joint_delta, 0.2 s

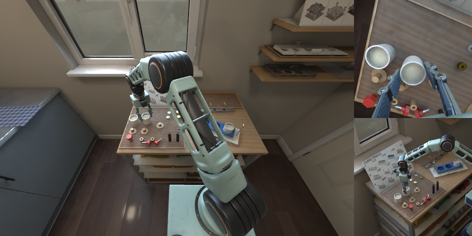R joints -30 50 8 74 -8 56 4, 529 351 964, 0 0 -100, 59 -81 0, 57. Torso joints 428. Base. Camera -2 136 1561, 65 0 -76, 1 -100 0

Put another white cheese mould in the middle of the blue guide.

R528439505543506519476492 B500500500
